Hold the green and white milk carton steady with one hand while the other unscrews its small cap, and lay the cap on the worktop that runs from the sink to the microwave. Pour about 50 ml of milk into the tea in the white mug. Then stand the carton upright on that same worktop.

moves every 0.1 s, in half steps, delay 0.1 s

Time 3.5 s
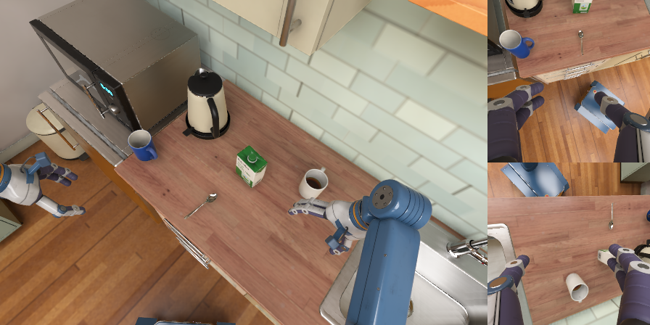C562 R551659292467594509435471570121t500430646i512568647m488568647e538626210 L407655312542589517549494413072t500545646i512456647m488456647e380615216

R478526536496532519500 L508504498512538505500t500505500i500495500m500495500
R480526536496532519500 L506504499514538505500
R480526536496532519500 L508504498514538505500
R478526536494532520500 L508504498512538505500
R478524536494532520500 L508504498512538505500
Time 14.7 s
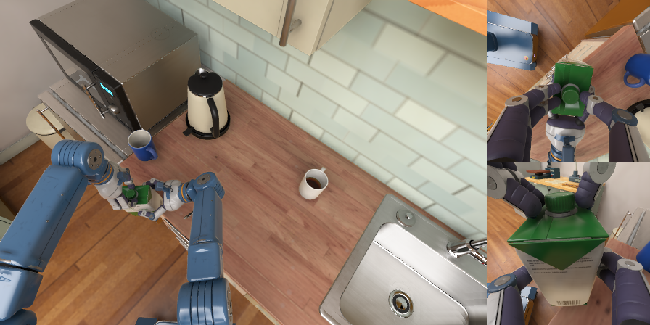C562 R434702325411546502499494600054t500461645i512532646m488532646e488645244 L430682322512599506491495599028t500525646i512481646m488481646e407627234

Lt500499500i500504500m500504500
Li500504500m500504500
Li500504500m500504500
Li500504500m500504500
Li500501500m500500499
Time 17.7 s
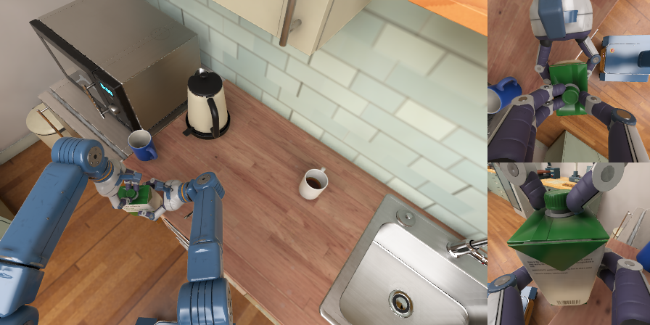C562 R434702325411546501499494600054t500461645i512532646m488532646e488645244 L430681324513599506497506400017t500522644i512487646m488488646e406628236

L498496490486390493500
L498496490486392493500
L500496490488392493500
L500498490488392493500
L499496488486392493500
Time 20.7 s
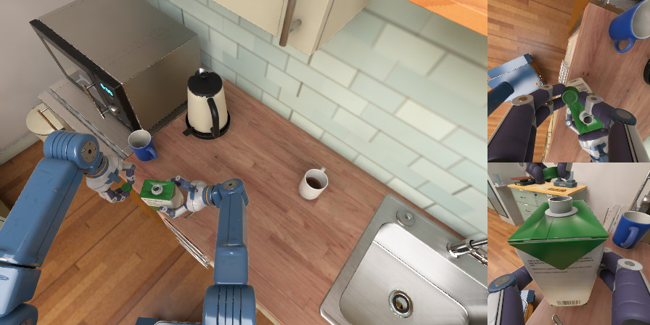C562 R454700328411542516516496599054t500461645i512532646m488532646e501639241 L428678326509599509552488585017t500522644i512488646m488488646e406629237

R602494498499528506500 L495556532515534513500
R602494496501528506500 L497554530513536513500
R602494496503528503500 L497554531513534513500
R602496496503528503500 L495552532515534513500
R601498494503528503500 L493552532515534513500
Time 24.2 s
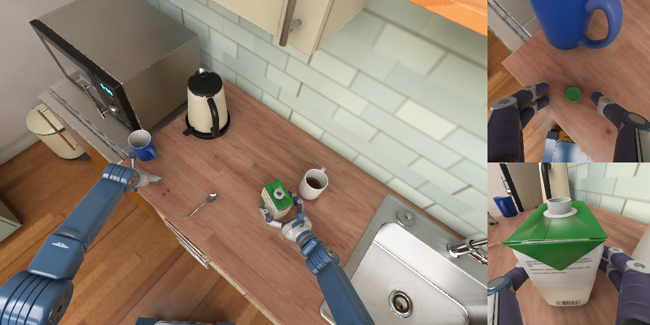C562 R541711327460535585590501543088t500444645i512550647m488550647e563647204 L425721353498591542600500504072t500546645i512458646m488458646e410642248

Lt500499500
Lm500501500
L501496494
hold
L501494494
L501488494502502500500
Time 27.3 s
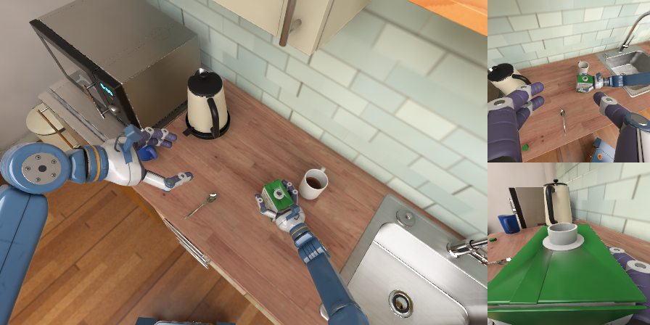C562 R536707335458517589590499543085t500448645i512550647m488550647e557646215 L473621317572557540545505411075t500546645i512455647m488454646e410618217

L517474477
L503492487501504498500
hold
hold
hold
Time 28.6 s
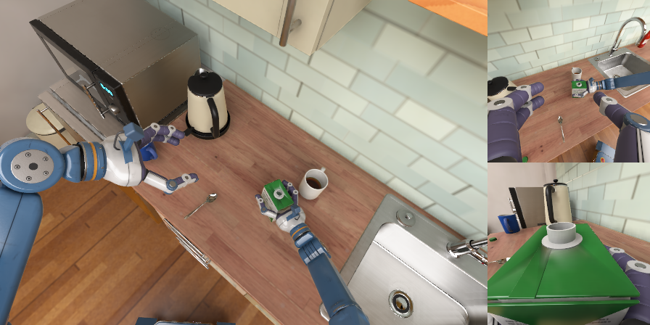C562 R537707335457517589590499543085t500448645i512550647m488550647e557646215 L476615315576554536539507408075t500546645i512455647m488454646e410619219

Ri500495500
Rt500502500i500495500m500495500
Ri500495500m500495500
Rt500496500i500495500m500495500
Ri500495500m500495500
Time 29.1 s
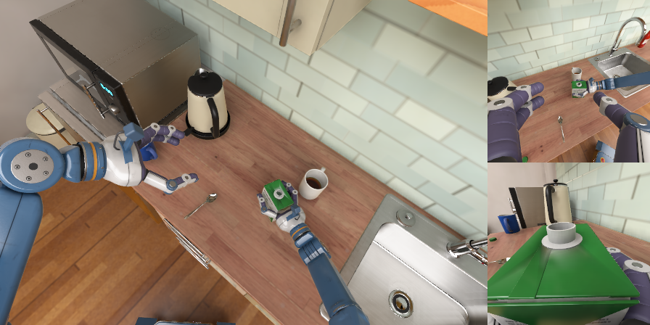C562 R537707335457517589590499543072t500454645i512543647m488543647e557646215 L476615315576554536539507408075t500546645i512455647m488454646e410619219

Ri500495500m500495500
Ri500495500m500495500
Rt500499500i500495500m500495500
Ri500495500m500495500
Ri500495500m500495500
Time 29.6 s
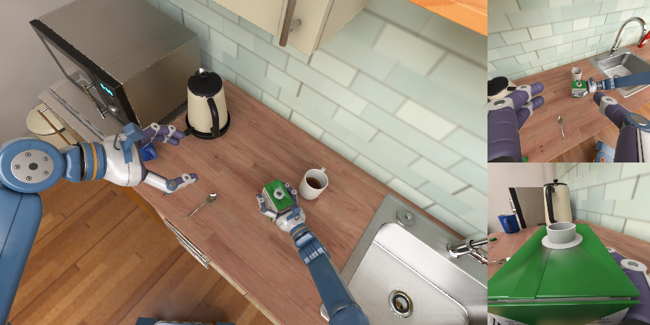C562 R537707335457517589590499543069t500451645i512536647m488536647e557646215 L476615315576554536539507408075t500546645i512455647m488454646e410619219

Ri500495500m500495500
Ri500495500m500495500
Ri500495500m500495500
Ri500495500m500495500
Ri500494500m500494500
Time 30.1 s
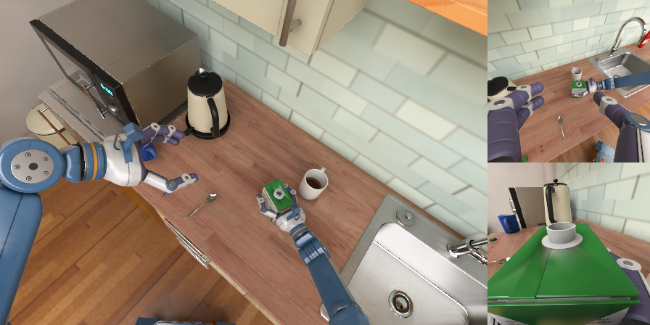C562 R537707335457517589590499543062t500451645i512530647m488530647e557646215 L476615315576554536539507408075t500546645i512455647m488454646e410619219

Ri500494500m500499500
Ri500494500
Ri500494500
Rt500508500i500496499m500494499
Rt500517499i500490497m500488497
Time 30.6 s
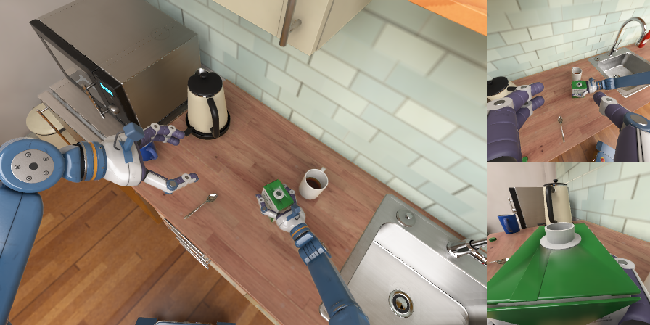C562 R537707335457517589590499543058t500451645i512523647m488528647e557646215 L476615315576554536539507408075t500546645i512455647m488454646e410619219

Rt500525497i500485494m500482495
Rt500522496i500484494m500483494
Rt500524495i500480493m500479493
Ri500480493m500478493
Ri500480493
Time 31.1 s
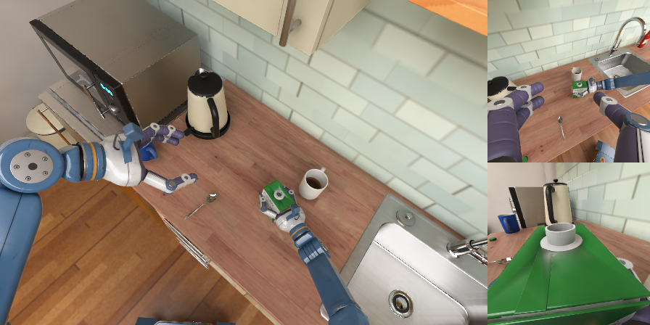C562 R536707335458517589590499543041t500463644i512519646m488522646e557646215 L476615315576554536539507408075t500546645i512455647m488454646e410619219

R505498495
hold
R504500493
hold
hold
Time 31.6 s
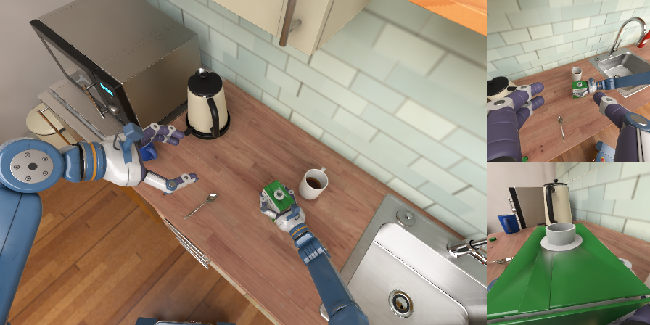C562 R536707335458517589590499543041t500463644i512519646m488522646e557646215 L476615315576554536539507408075t500546645i512455647m488454646e410619219

R505496495500498500500
R505490495501496496500
R509478496504490491500
R518460496505482486500
R538446495503478487500
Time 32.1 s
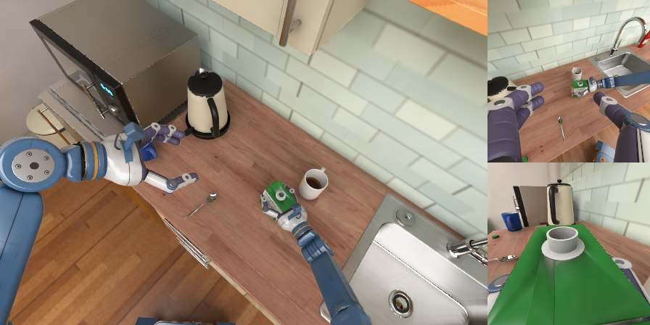C562 R537705335453518587587495548040t500463644i512519646m488522647e557646214 L476616315576554536539506408075t500546645i512455647m488454646e410619219

R562436491496480493500
R578434481487482499500
R582436466477486499500 L500502490
R580450454472492494500
R577462451470500487500
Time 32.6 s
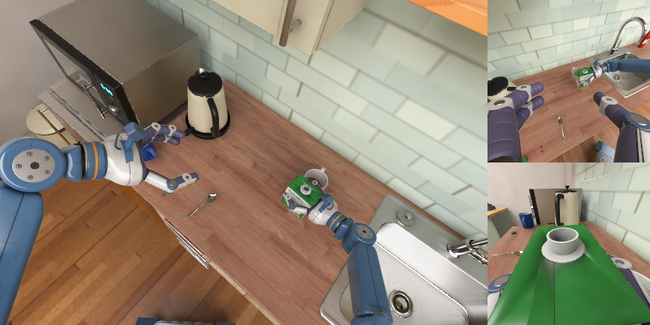C562 R554691331440527576578496563040t500463644i512519646m488522647e560648212 L476616315576555536539506408075t500546645i512455647m488454646e410619219

R578474457473508480500
R579484471477514473500
R577490488485518471500
R577494504493520469500
R571500522501522471500
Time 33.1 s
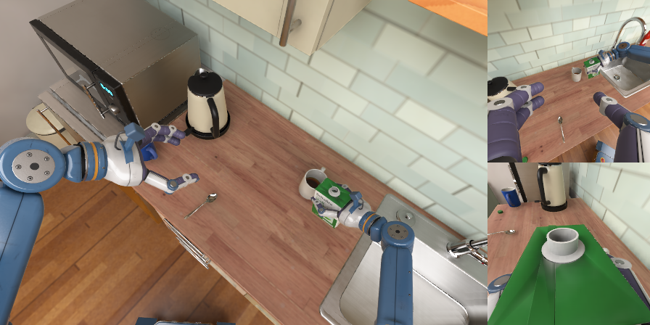C562 R575687326455551573582492556040t500463644i512519646m488522647e561647208 L476616315576554536539507408075t500546645i512455647m488454646e410619219

R565504540508522471500
R552510547512518474500
R536514549513514476500m500478492
R523514538512510483500
R512508524510508489500
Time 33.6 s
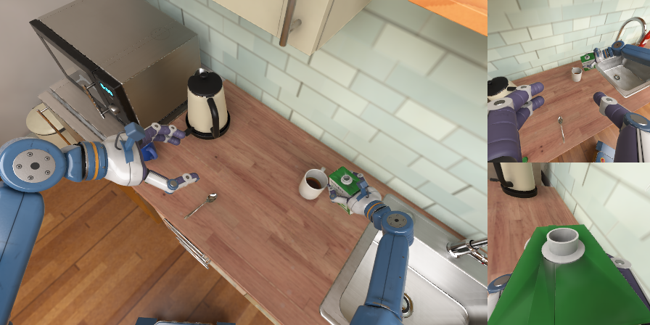C562 R590690339478553582585470543040t500463644i512519646m488522647e558651218 L476616315576554536539507408075t500546645i512455647m488454646e410619219

R504504509506506492500
hold
hold
hold
hold
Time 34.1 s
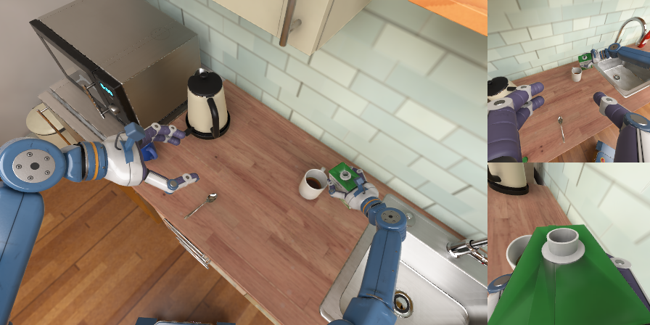C562 R592692343482550585585465539040t500463644i512519646m488522647e557653222 L476616315576554536539507408075t500546645i512455647m488454646e410619219

hold
hold
R495494487
hold
hold
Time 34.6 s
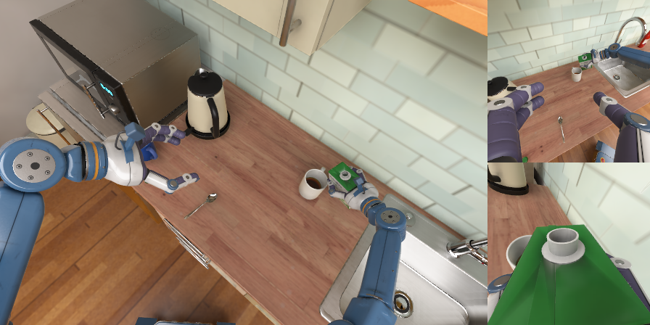C562 R591692343482550585585465539040t500463644i512519646m488522647e557653222 L476616315576554536539507408075t500546645i512455647m488454646e410619219

hold
R497492488496502491500t500520497m500478491
R496488491491502481500
R494486491488504474500
R496488491487504472500
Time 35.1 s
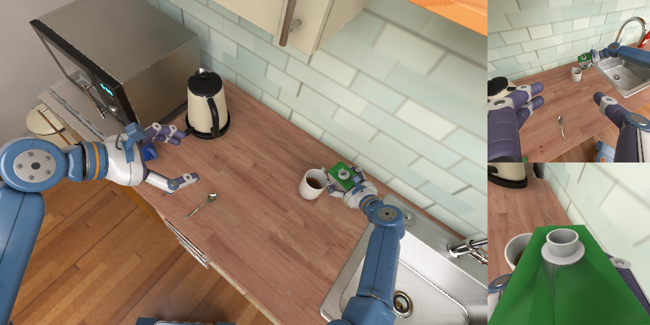C562 R591691343486554583582459540041t500463644i512518646m488522647e556651222 L476616315576555536539507408075t500546645i512455647m488454646e410619219

R496488491488504474500
R496490493488502474500
R496490493488502476500
R496490491489502478500
R495490489491504480500
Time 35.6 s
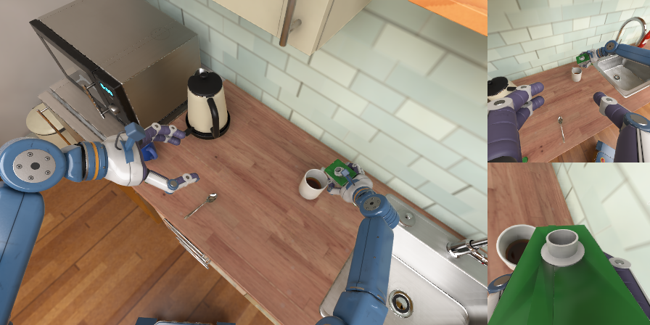C562 R591690344501564577572446544041t500462644i512518646m488521647e551647224 L476616315576555536539507408075t500546645i512455647m488454646e410619219

R495494487491502481500
R495496487492502483500
R497494488494502485500
R499494488494502485500
R501494485492500485500
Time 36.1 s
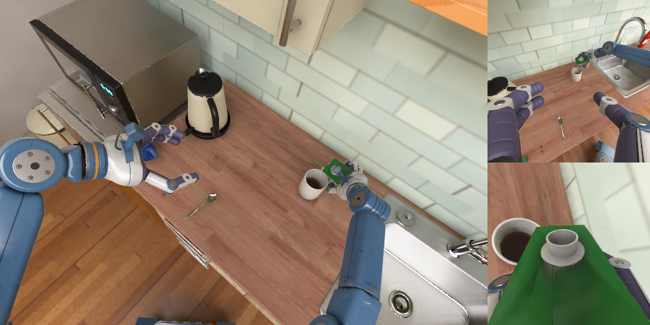C562 R591690345511567573564439546041t500462644i512518646m488521647e548644225 L476616315576555536539507408075t500546645i512455647m488454646e410619219

R503492485493500487500
R503494485495502487500
R501496485496502491500
R501496485496502493500
hold
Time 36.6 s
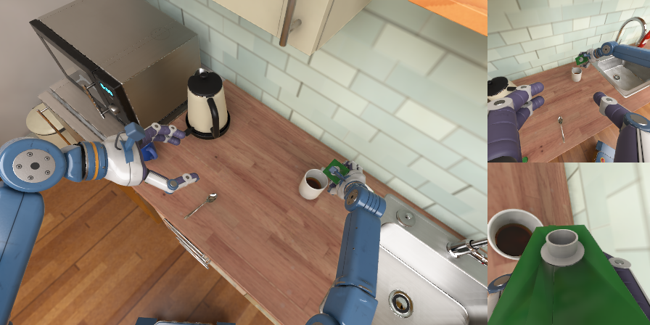C562 R592690344517569570558435549041t500462644i512518646m488521647e546643225 L476616315576554536539507408075t500546645i512455647m488454646e410619219

Rt500524495i500481493m500479492
hold
hold
hold
hold
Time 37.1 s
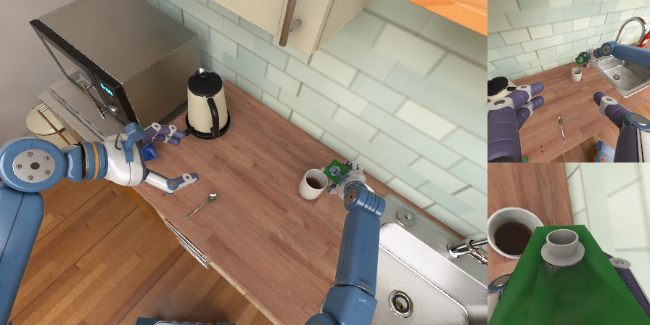C562 R592690344518569570557434550040t500462644i512518646m488521647e546643225 L476616315576554536539507408075t500546645i512455647m488454646e410619219

hold
R499494486496500493500
R501494485495500487500
R501494485495502487500
R501494485495502487500
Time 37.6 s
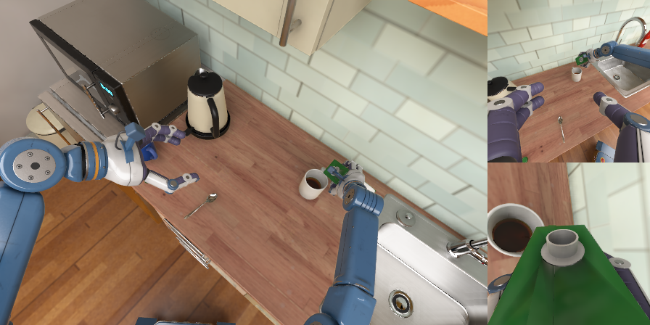C562 R592690344522569569553432551040t500462644i512518646m488521647e545643225 L476616315576555536539507408075t500546645i512455647m488454646e410619219

R501494485492502485500
R501496485492502485500
R501496485
hold
hold
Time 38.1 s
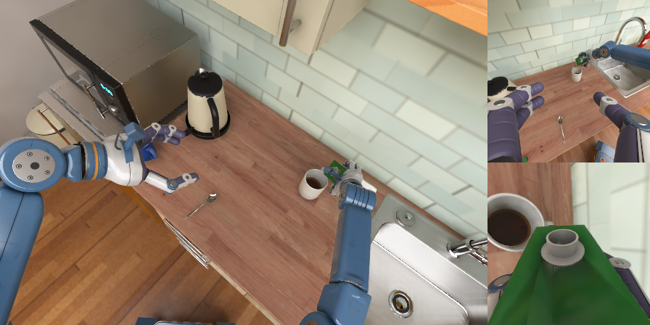C562 R593690344528570566547430553040t500462644i512518646m488521647e543642226 L476616315576554536539506408075t500546645i512455647m488454646e410619219

hold
hold
hold
hold
hold
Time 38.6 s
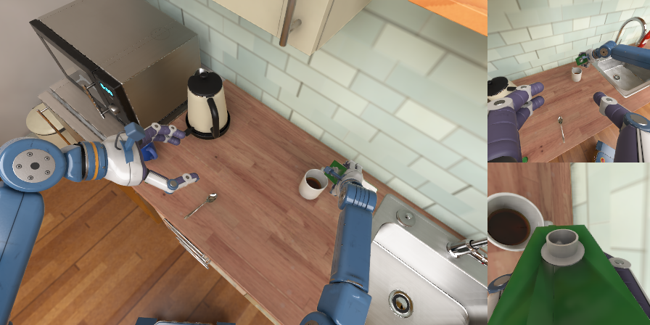C562 R593690344528570566547430553040t500462644i512518646m488521647e543642226 L476616315576554536539507408075t500546645i512455647m488454646e410619219

R499496486496500493500
R501494485495500487500
R499494486494502485500
R499494486494502485500
R499496486494502485500
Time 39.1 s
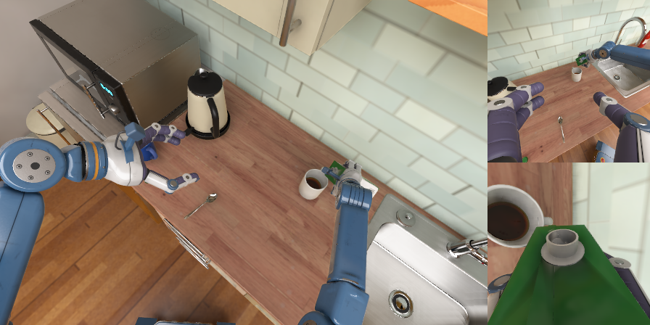C562 R593689343533569564542428556040t500462644i512518646m488521647e543641226 L476616315576554536539507408075t500546645i512455647m488454646e410619219

R501494485495502487500
R501494485496502491500
hold
hold
hold
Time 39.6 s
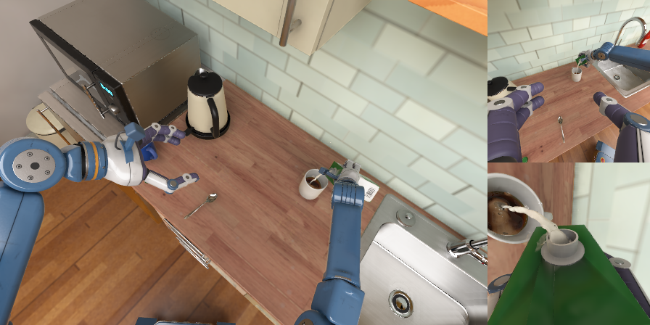C562 R594689343539568562536427558040t500462644i512518646m488521647e541640227 L476616315576554536539507408075t500546645i512455647m488454646e410619219

hold
hold
R497496486498500499500
hold
hold
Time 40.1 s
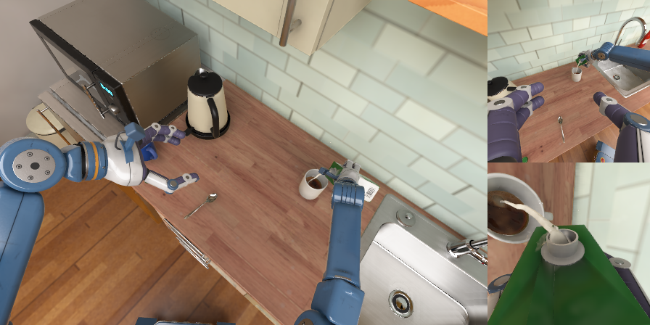C562 R594689343539568562536427558040t500462644i512518646m488521647e541641227 L476616315576554536539507408075t500546645i512455647m488454646e410619219

hold
hold
hold
hold
hold
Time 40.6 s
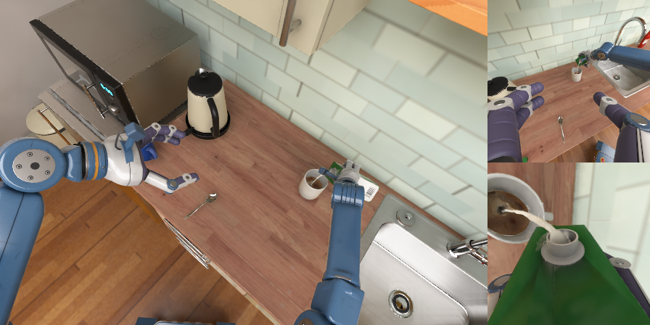C562 R594689343539568562536427558040t500462644i512518646m488521647e541641227 L476616315576554536539507408075t500546645i512455647m488454646e410619219

hold
R499496488500502498500
hold
R499496486
hold
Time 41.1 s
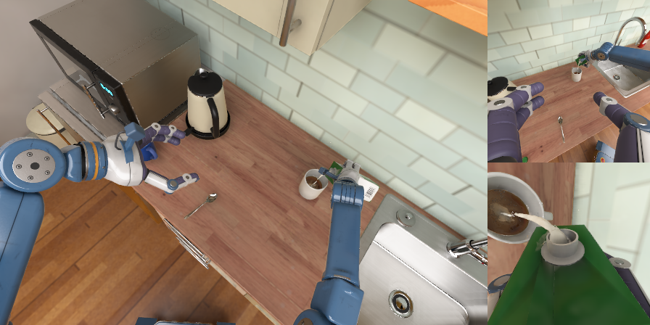C562 R594689343539568562536427558040t500462644i512518646m488521647e541641227 L476616315576554536539507408075t500546645i512455647m488454646e410619219

hold
hold
hold
R499496486497502497500
R499496486497502495500
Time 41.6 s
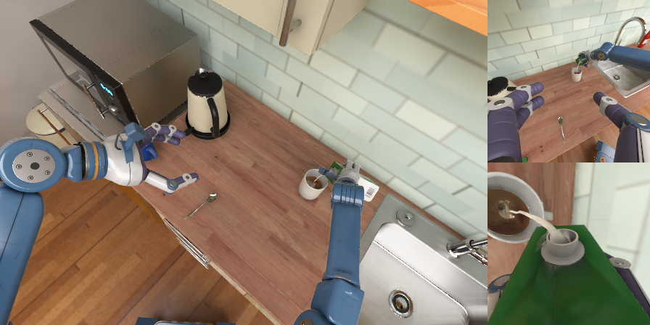C562 R594689343539568562536427558040t500462644i512518646m488521647e541641227 L476616315576554536539507408075t500546645i512455647m488454646e410619219

hold
hold
hold
hold
R497494488500500498500
